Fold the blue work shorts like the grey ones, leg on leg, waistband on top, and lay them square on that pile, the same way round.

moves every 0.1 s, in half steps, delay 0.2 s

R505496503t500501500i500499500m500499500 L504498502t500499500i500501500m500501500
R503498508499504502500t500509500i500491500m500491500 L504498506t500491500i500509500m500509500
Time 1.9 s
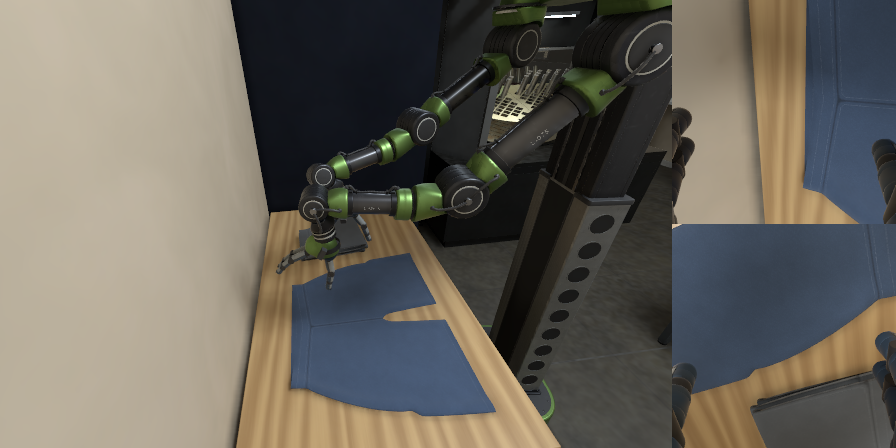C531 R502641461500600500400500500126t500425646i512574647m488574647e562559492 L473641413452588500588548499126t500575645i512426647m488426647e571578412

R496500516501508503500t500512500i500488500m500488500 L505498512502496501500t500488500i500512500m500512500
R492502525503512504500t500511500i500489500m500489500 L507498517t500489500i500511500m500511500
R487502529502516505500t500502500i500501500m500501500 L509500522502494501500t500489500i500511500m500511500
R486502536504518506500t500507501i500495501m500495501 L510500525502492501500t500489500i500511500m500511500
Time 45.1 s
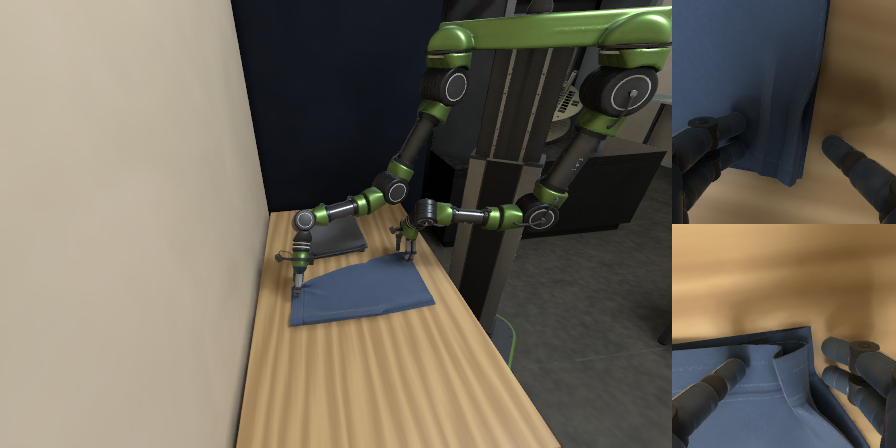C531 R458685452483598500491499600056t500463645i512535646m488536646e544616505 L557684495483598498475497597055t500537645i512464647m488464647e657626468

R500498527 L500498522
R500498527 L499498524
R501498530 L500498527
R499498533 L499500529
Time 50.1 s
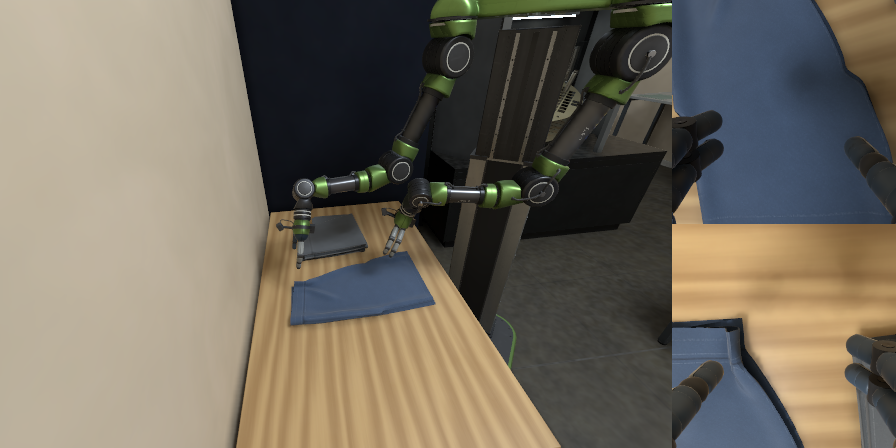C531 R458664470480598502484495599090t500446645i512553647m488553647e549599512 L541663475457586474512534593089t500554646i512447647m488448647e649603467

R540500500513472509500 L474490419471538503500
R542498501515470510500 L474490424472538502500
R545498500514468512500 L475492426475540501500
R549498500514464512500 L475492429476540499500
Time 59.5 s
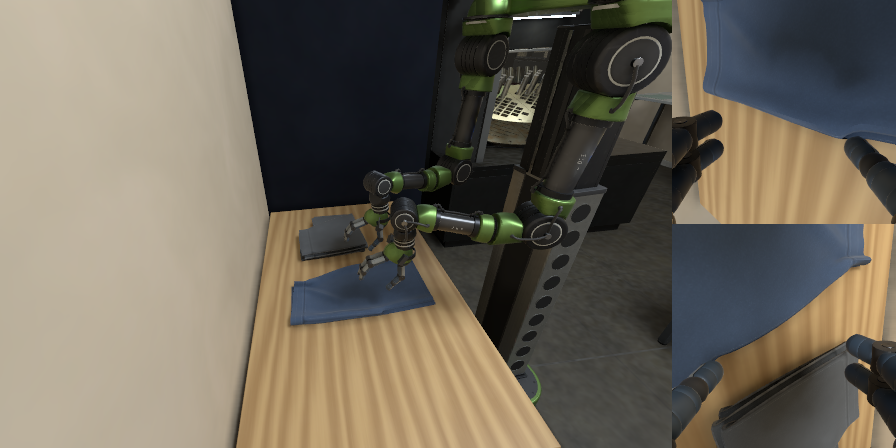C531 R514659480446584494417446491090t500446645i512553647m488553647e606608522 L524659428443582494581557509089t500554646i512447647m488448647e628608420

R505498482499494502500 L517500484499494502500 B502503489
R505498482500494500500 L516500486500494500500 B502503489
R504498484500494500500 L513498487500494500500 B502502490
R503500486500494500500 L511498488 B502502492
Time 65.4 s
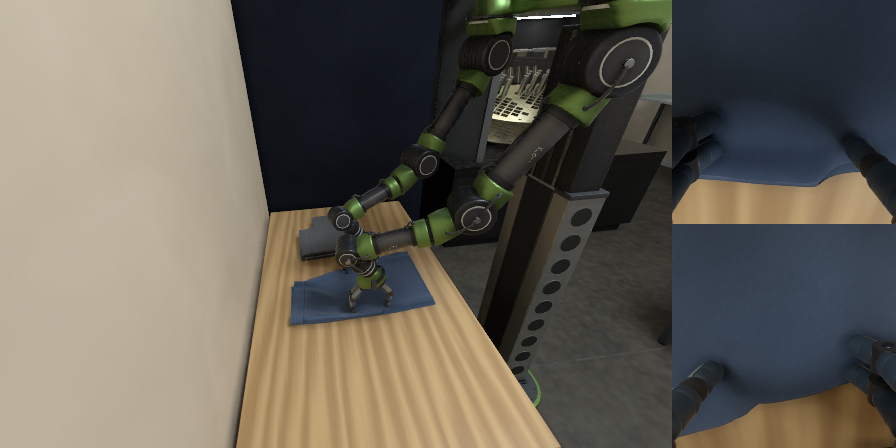C531 R514686477499600500401499488090t500446645i512553647m488553647e569592506 L520686428499600500599501512090t500554646i512447647m488447646e583595420

L502504501
hold
hold
hold
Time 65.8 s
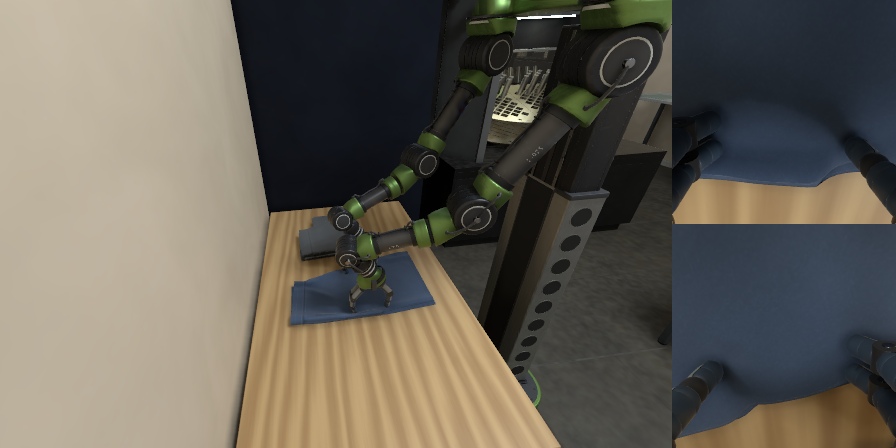C531 R514686477499600500401499488090t500446645i512553647m488553647e569592505 L520686428499600500599501512090t500554645i512447647m488447647e582595420

Rt500509500i500491500m500492500 Lt500492500i500508500m500508500
Rt500512500i500488500m500488500 Lt500488500i500512500m500511500
Rt500512500i500488500m500488500 Lt500488500i500512500m500512500
Rt500506500i500495500m500496500 Lt500494500i500504500m500504500
Rt500515499i500488500m500489500 Lt500485499i500511500m500511500
Rt500524496i500482498m500483498 Lt500476496i500518498m500518498
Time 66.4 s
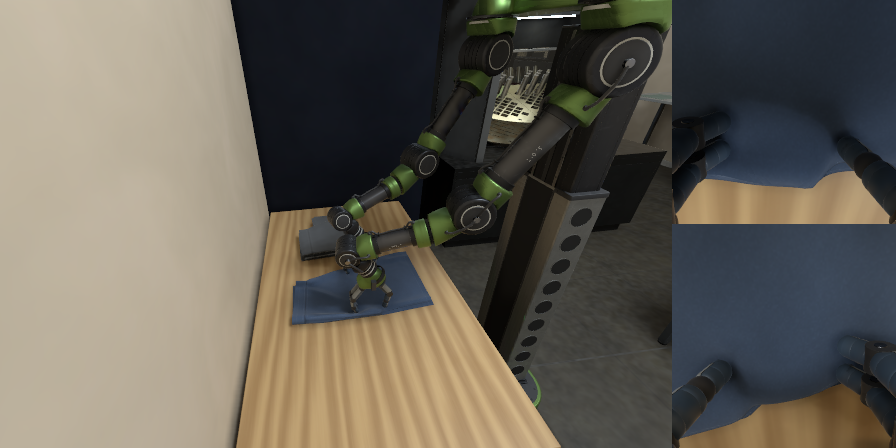C531 R514686477499600500401499488074t500454645i512545646m488545647e569592505 L520686429499600500599501512075t500547645i512455647m488454647e582595420

Rt500523496i500481498m500482498 Lt500475496i500520498m500520498
Rt500516497i500485498m500486498 Li500516498m500517498
Rt500507500i500490500m500491500 Lt500492499i500510499
Rt500502501i500494500 Lt500498501i500506500m500506500
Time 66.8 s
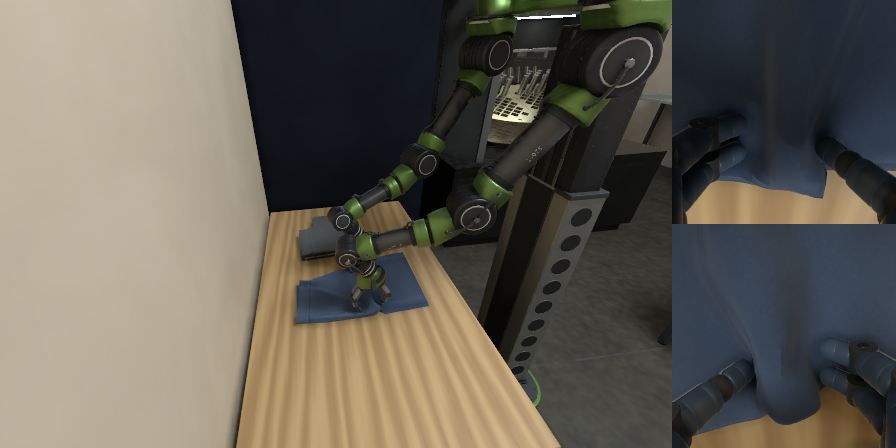C531 R514686477499600500401499488041t500473643i512531645m488531645e569592505 L520686429499600500599501512042t500527643i512469645m488468645e582595420

Rt500499502i500497501m500498501 Lt500501502i500503501
Lt500502502m500502501
Rt500498502i500499501 Lt500502502i500501501m500501501
hold
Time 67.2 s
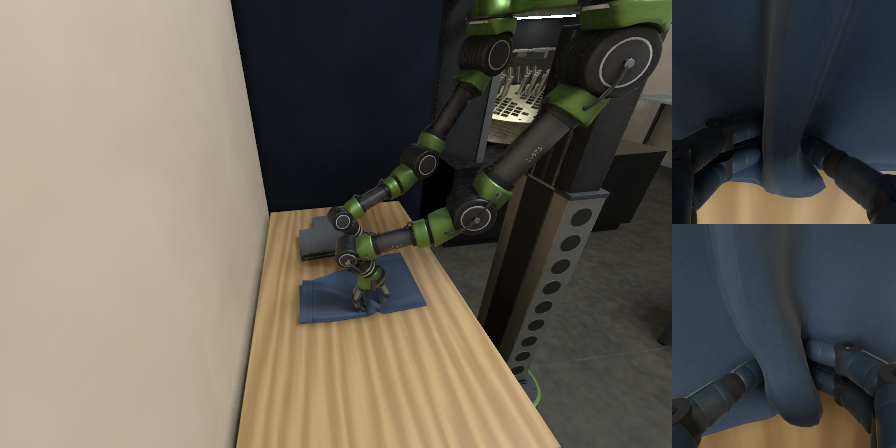C531 R514686477499600500401499488028t500479643i512524645m488524645e569592505 L520687429499600500599502512028t500521642i512476645m488476645e582595420

Lt500502501
hold
Rt500498501m500500501 Lt500502501
hold
Rt500500501i500498500m500499500 Lt500500501i500501500
Rt500507498i500493499m500493499 Lt500494499i500507499m500507499
Rt500515494i500487496m500487496 Lt500486495i500513497m500513497
Rt500521491i500482494m500482494 Lt500480492i500517495m500518495
Ri500485495m500485495 Lt500482493i500516495m500516495
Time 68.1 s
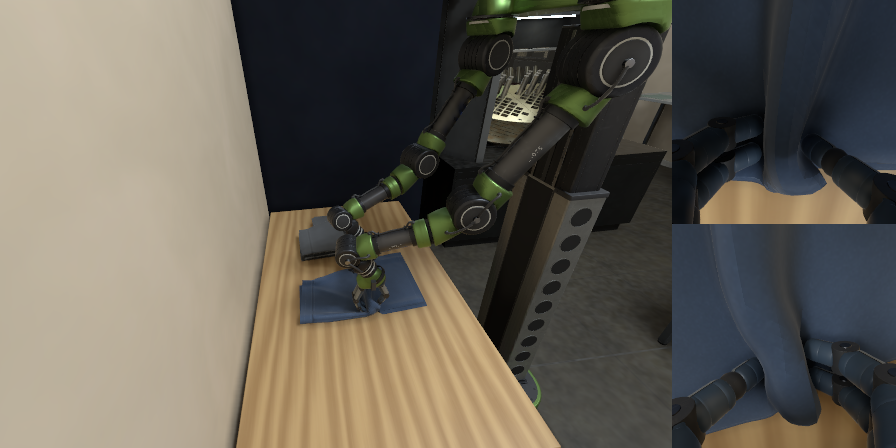C531 R514686477499600500401499488025t500480644i512521646m488522646e569592505 L520686429499600500599501512025t500520644i512478646m488478646e582595420

Rt500512496i500488497m500488497 Lt500487495i500513496m500513496
Rt500511496 Lt500489496i500513496m500512496
Rt500512496i500489497 Lt500488495m500512496
Rt500513495i500488496m500488496 Li500513496m500512496
Ri500487496 Lt500487495m500513496
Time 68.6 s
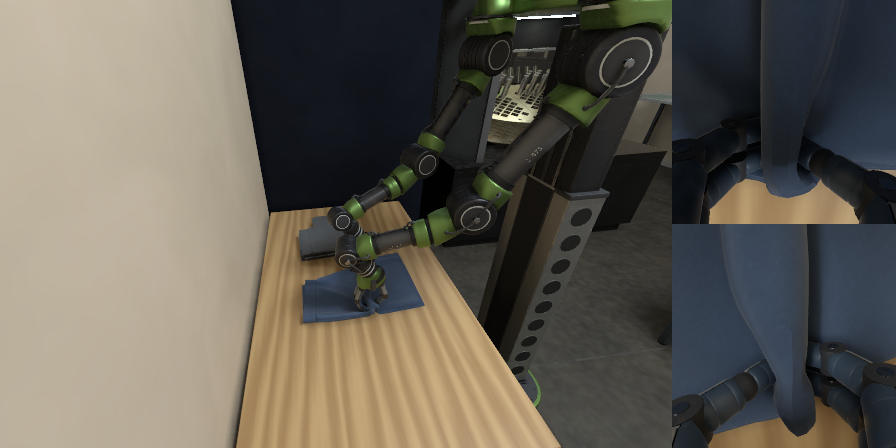C531 R514686477499600500401499488008t500489642i512514644m488514645e569592505 L520686429498600500599502512008t500511641i512486645m488486644e582595420

Rt500514494
Rm500487495 Li500514495
Ri500487495 Lt500486494m500513495
Lm500514495
Li500515495
hold
Li500515494
Lt500485493m500514494
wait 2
R504500502499500502500 L505500498500500500500
R502496501500500504500 L504496497499500502500
R499490502498500508500 L501492498499500506500
R497486501499500511500 L498486499499500511500
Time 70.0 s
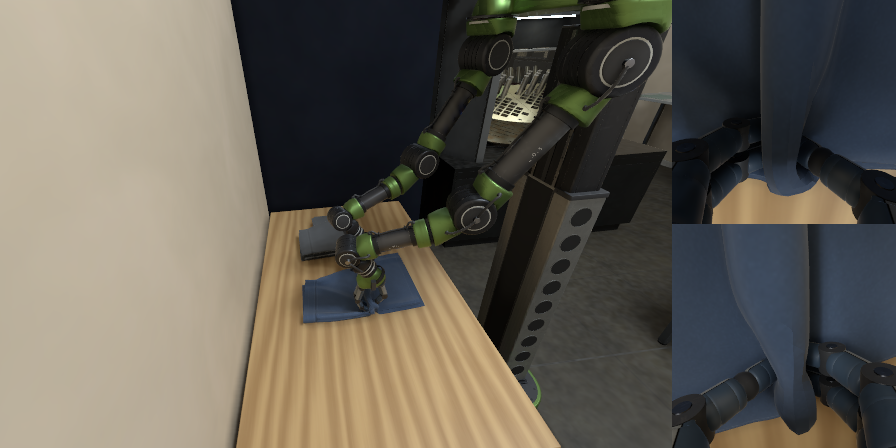C531 R514686477499600500401499488007t500489642i512513645m488513645e569592505 L520686429498600500599502512007t500511642i512487645m488487645e583595420

R497482501499500515500i500487495 L496482498498500513500
R494476499498500517500 L495478497498500517500
R494474499497500519500t500514494 L494474499497500519500
R491470500498500521500m500487495 L492470498498500521500
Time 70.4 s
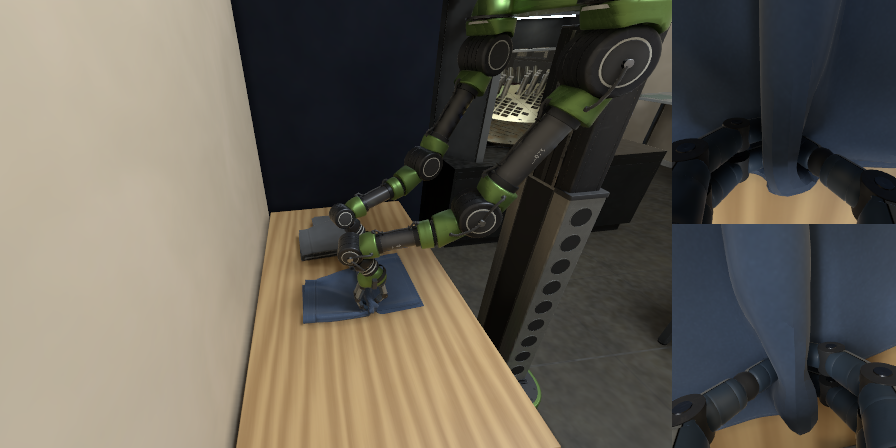C531 R513685477494600499401493488007t500489642i512513645m488513645e574595507 L519685428494600499599506512006t500510642i512487646m488487645e587598420

R491466500497500523500 L492466498497500523500
R491464500496500525500t500514494i500486495 L489464499496500525500
R489462499495500527500 L489462499496500525500
R489460499497500528500i500486494 L489460499497500528500
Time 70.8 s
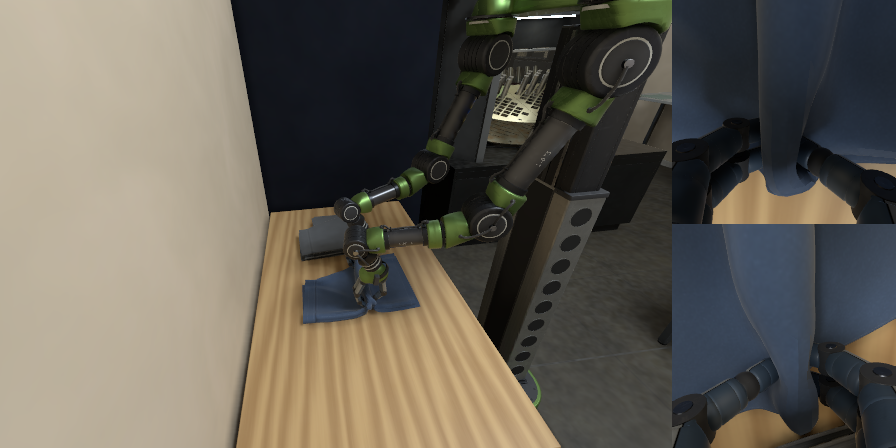C531 R512681477484599498402484488007t500490642i512513645m488513645e581599510 L518681428484599498598516512006t500510642i512487646m488487645e594601420

R487458500497500528500t500515493i500485494m500486494 L487458498497500528500i500515494
R487456500496500529500 L487456498496500529500
R487454500496500529500 L486454497496500529500
R487452498497502532500 L487452498495500531500m500514494
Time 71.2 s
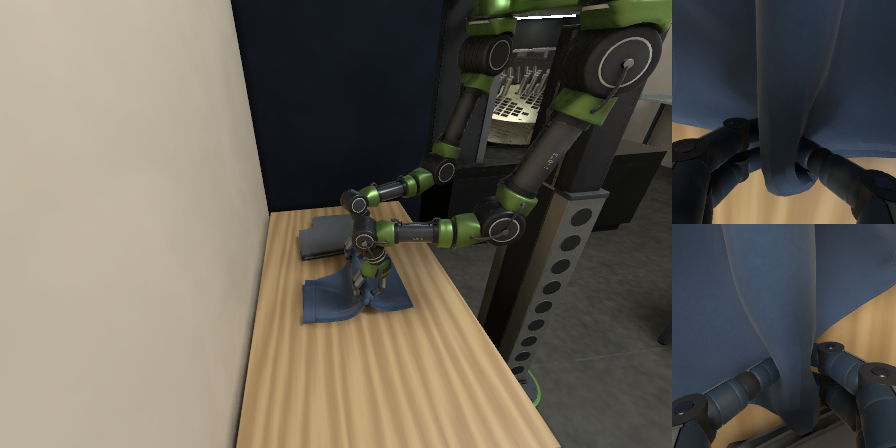C531 R509674477468595496406468488006t500490642i512513646m488513645e588603513 L515674428468595496594532511006t500510642i512487646m488487645e602604419

R487450498497502532500 L486450497495500531500
R487448500496500529500 L487448498495500531500
R487446500496500529500m500485494 L487446498496500529500
R489446499496500529500 L487446498496500529500
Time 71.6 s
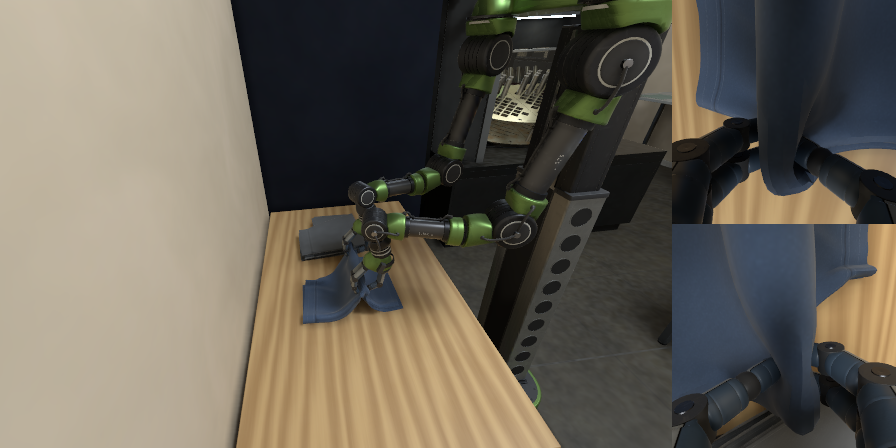C531 R506666476452588494413452490006t500490642i512513646m488513645e595605515 L512666427453588494587548510006t500510642i512487646m488487645e609606419

R489446499496500529500 L489446499497500528500
R489446499497500528500 L489446499497500528500
R489446499498500526500 L492446498498500526500
R491444500497500523500 L492444498496500525500
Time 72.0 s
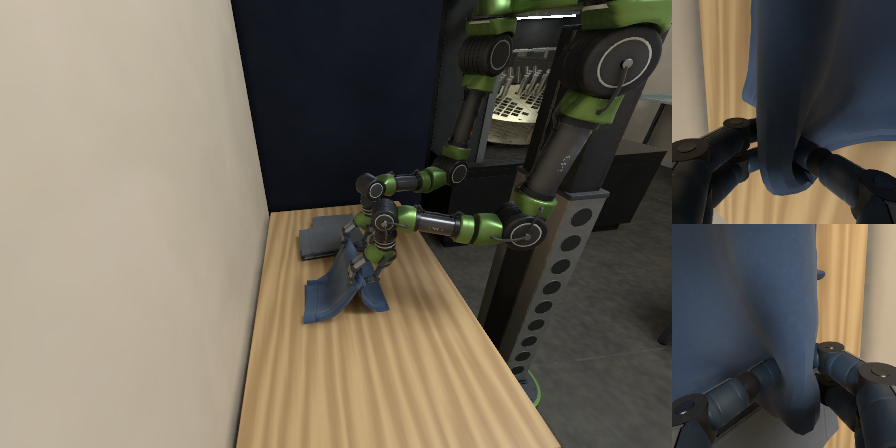C531 R504659476440580493421440491006t500490642i512513646m488513646e601607518 L510659427440580493579560509005t500509642i512486646m488487645e615607418

R493444501497500523500 L494444499497500523500
R496446500498500521500 L494444499496500521500
R496446500497500519500 L496446500497500519500
R497446501498500517500 L496448498498500517500
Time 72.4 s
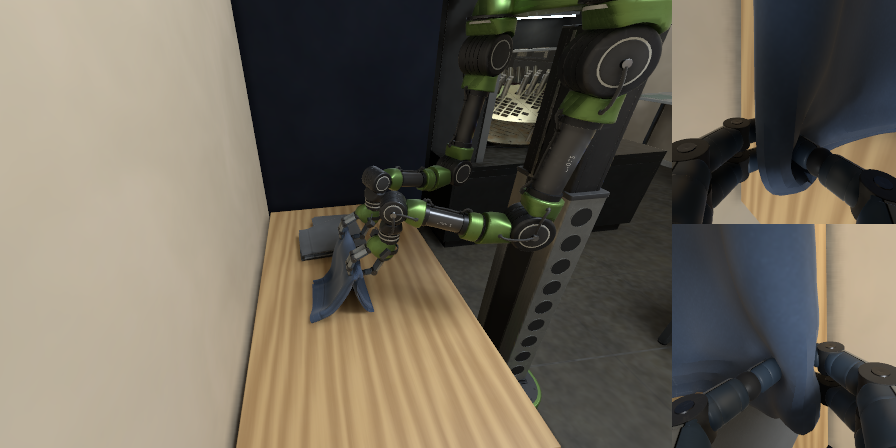C531 R501648476429570491431428492006t500490642i512513646m488513646e605607519 L507648427429569491569572508005t500509642i512486646m488487645e620608418

R499448502497500514500 L498448499499500515500
R500450500498500513500 L500448500499500511500
R500450500 L502450501498500508500
R502452501499500506500 L502452501499500506500
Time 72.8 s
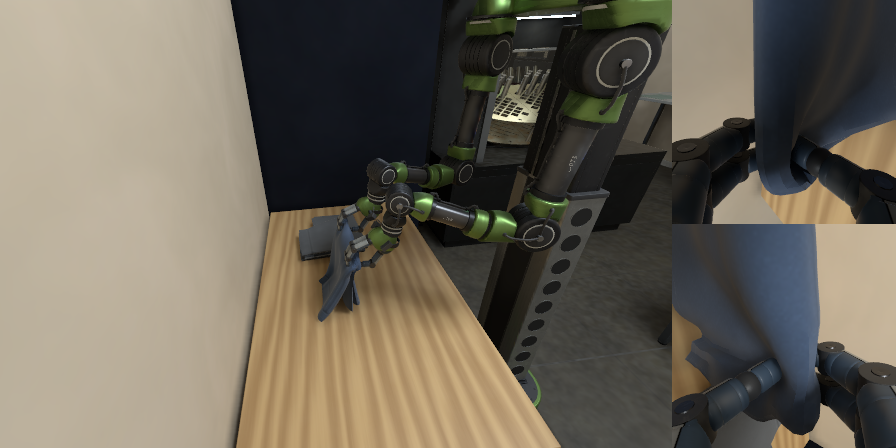C531 R500640476422562490438422493006t500491642i512513646m488513646e607608520 L506640427422562491562578507005t500509642i512486646m488487645e623608417

R502452501 L502454501
R502456501 L502454501
R502458501 L503458499
R502460501 L503460499
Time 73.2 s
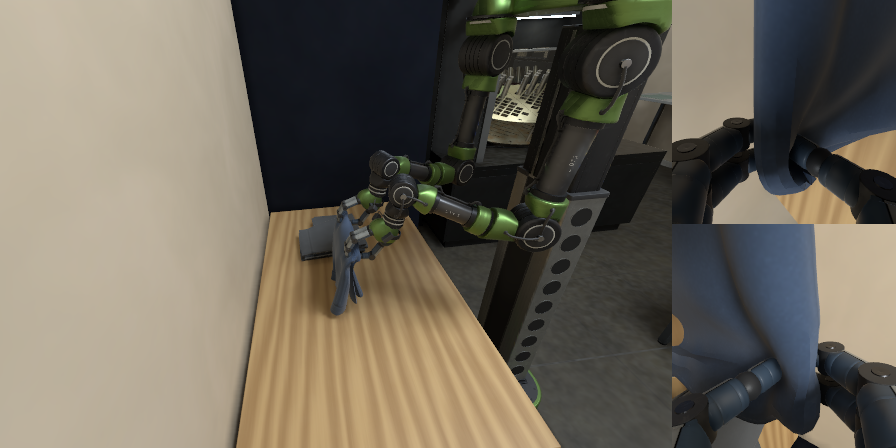C531 R500632475420559490441419493006t500491642i512513646m488513646e607608520 L506632427420559491559581507005t500509641i512486646m488487645e623608418

R502464501 L503464499
R504466502 L502466501
R502468501 L502468501
R502472501 L502472501
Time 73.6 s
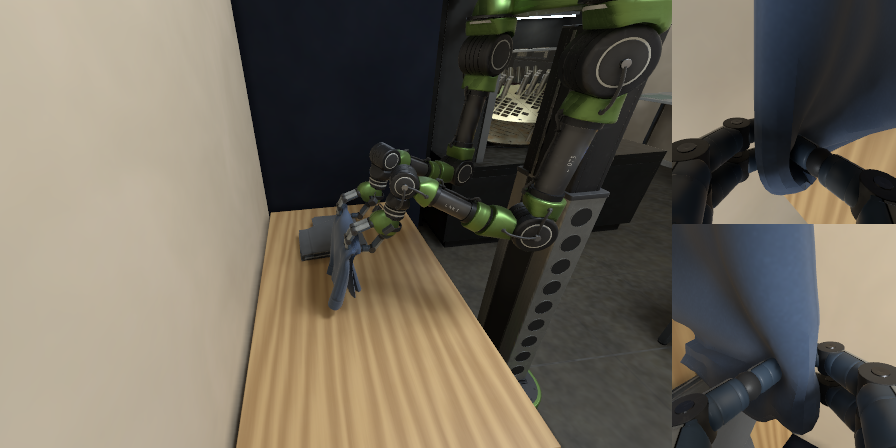C531 R500626475420559490441419493006t500491642i512513646m488513646e606607520 L506626427420559491559581507005t500509641i512486646m488487645e621608418

R502474501 L503474499
R502478501 L503478499
R504482502 L503480499
R502486501 L502484501
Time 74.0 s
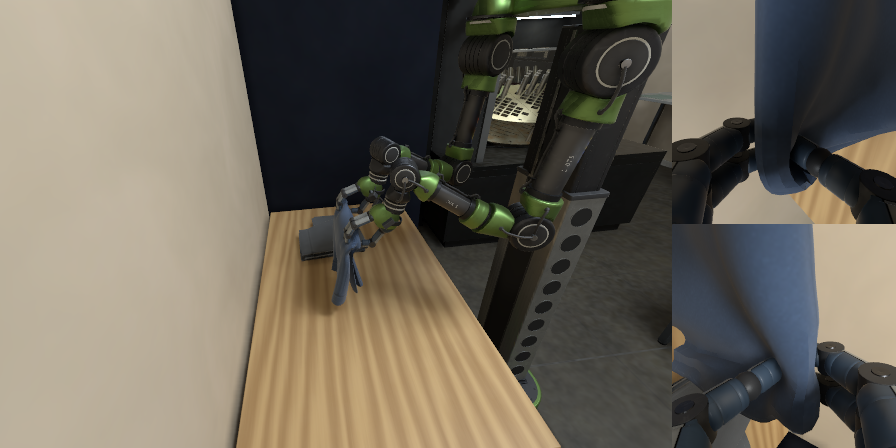C531 R500621475420559490442419493006t500491642i512513646m488513646e604607519 L506621427420559491559581507005t500509641i512486646m488487645e619608418

R504490502
hold
hold
hold
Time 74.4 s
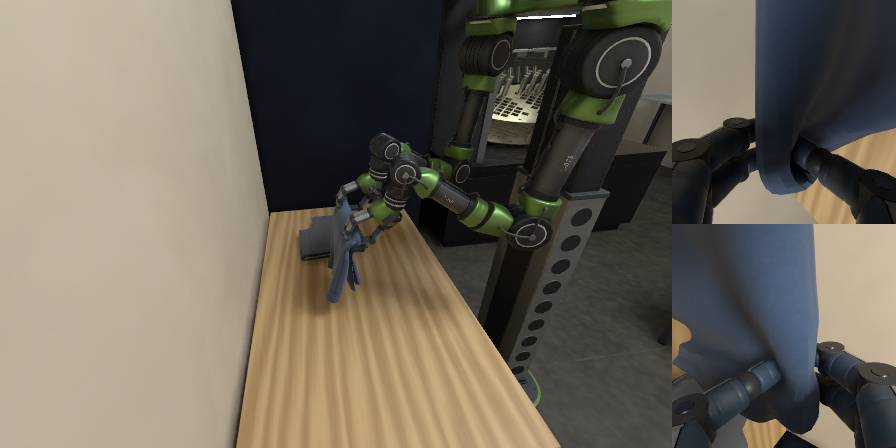C531 R500619475420559490442419493006t500491642i512513646m488513646e604607518 L506619427420559491559581507005t500509641i512486646m488487645e618608418

L503498499
R502498501
hold
hold
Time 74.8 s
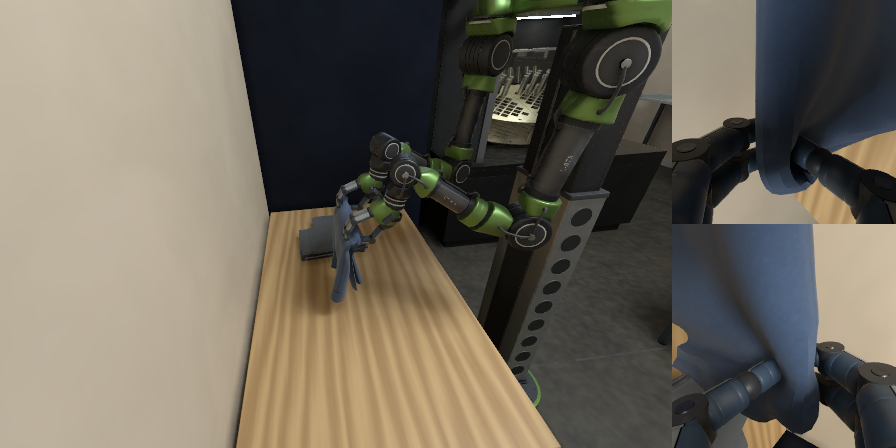C531 R500618476420559490441419493006t500491642i512513646m488513646e604607518 L506619427420559491559581507005t500509641i512486646m488487645e618607418

hold
hold
hold
hold
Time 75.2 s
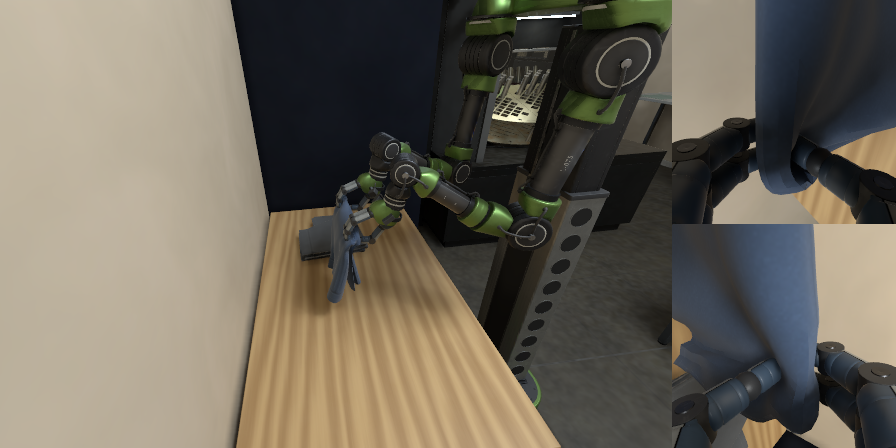C531 R500619476420559490441419493006t500491642i512513646m488513646e603607518 L506619427420559491559581507005t500509641i512486646m488487645e618607418

hold
hold
hold
B500497500
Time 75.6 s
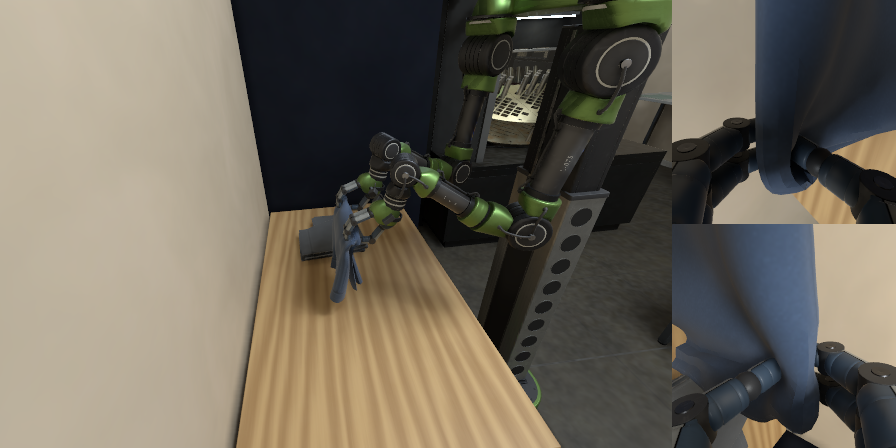C531 R500618476420559490442419493006t500491642i512513646m488513646e603607518 L506619427420559491559581507005t500509641i512486646m488487645e618608418

B500486500
B500472500
B500459500
B500450499
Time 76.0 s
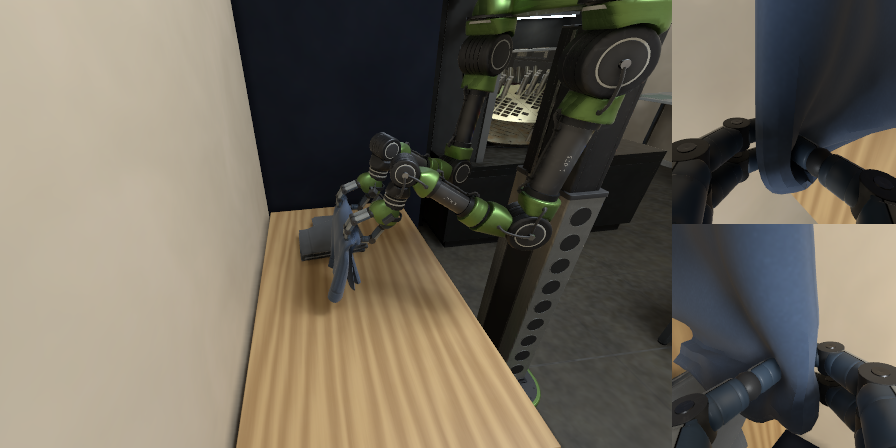C531 R500618476420559490442419493006t500491642i512513646m488513646e603607521 L506619427420559491559581507005t500509641i512486646m488487645e618608421

B500445499
B500446500
R503498495502500501500 B500452500
B500463500
